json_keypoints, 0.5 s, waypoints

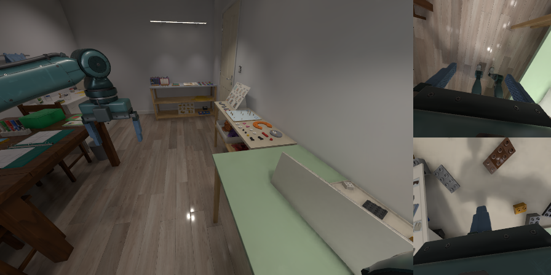R 57 -628 78, 0 -1 -100, -100 -1 0, 0. L 533 184 345, 0 0 -100, 0 -100 0, 110. Base. Camera 118 -17 569, 85 -16 -51, -19 -98 0
{"right": {"points": [57.1, -627.5, 198.1, 67.3, -628.3, 78.1, 47.3, -628.5, 78.0]}, "left": {"points": [533.1, 183.7, 465.1, 533.2, 118.7, 345.0, 533.1, 248.7, 345.1]}, "base": [0.0, 0.0, 0.000]}

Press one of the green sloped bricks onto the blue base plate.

{"right": {"points": [168.7, -586.5, 199.2, 179.4, -587.8, 79.3, 159.4, -587.3, 79.1]}}
